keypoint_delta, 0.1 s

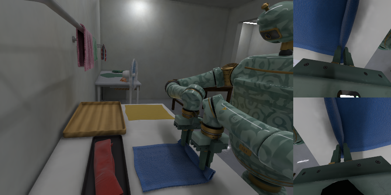R 186 352 593, -3 100 0, -97 -3 -23, 10. L 221 355 456, -2 100 -2, 97 3 23, 10. Base. Camera 386, 1 26 97, 100 -6 0

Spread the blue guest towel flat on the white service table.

R480494494521496507530502509 L479494494523495506532501508 B500500500
